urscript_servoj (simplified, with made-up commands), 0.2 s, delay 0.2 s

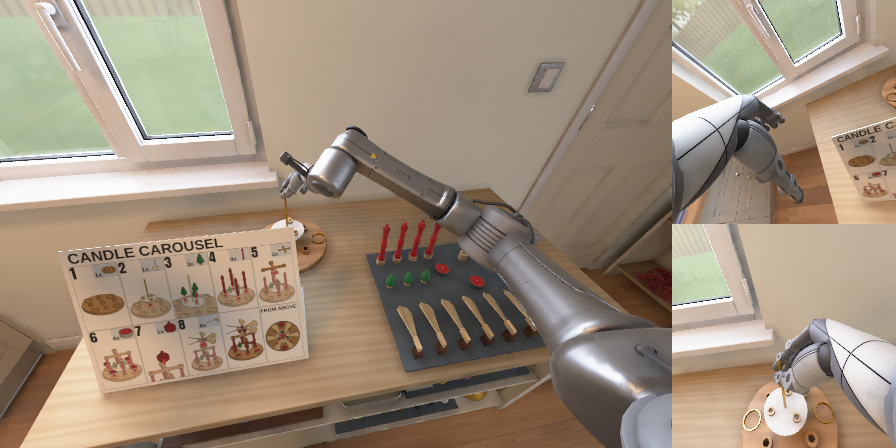R joints 61 33 -41 92 -145 66 -88, 736 26 990, 25 62 -74, 94 -33 4, 0, tips 17 42 134, 26 57 135, 6 57 135, -11 46 62. L joints 62 123 -37 130 100 -70 51, 455 482 1227, 0 -1 -100, -97 -26 0, 104, tips 9 10 133, 25 -112 135, 6 -113 135, -11 -113 131. Torso joints 682. Base. Camera 138 -12 1389, 74 -12 -66, -16 -99 0
right: servoj([1.0564, 0.5802, -0.7189, 1.6143, -2.5328, 1.1554, -1.5328])
right: rq_move(255)
right: set_thumb([0.017, 0.042, 0.134])
right: set_index([0.026, 0.057, 0.135])
right: set_middle([0.006, 0.057, 0.135])
right: set_ring([-0.011, 0.046, 0.062])
left: servoj([1.0744, 2.1529, -0.6434, 2.2627, 1.7394, -1.2274, 0.8970])
left: rq_move(0)
left: set_thumb([0.009, 0.010, 0.133])
left: set_index([0.025, -0.112, 0.135])
left: set_middle([0.006, -0.113, 0.135])
left: set_ring([-0.011, -0.113, 0.131])
set_torso([0.682])
set_base([0.000, 0.000, 0.0000])

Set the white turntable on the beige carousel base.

right: servoj([1.0537, 0.5793, -0.7206, 1.6141, -2.5362, 1.1527, -1.5313])
right: rq_move(254)
right: set_thumb([0.014, 0.048, 0.132])
right: set_index([0.025, 0.053, 0.134])
right: set_middle([0.007, 0.054, 0.134])
right: set_ring([-0.011, 0.045, 0.063])
